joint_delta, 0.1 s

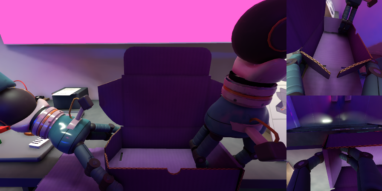R joints 82 58 -79 119 71 -76 -9, 418 -144 36, 15 2 -99, 0 100 2, 27, tips 0 -24 145, 12 21 146, -12 20 145. L joints 100 51 -129 94 40 36 129, 449 43 36, -2 -88 -47, -100 -2 8, 126, tips 0 83 141, 12 -76 145, -12 -73 145. Torso joints 470. Base. Head 0 17. Camera 201 0 246, 96 0 -30, 0 -100 0

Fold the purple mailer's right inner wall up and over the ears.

R497502500499503502494481t500512497i500490498m500493499 L508504498506500499506500t500503498i500496499m500497500 B500500500
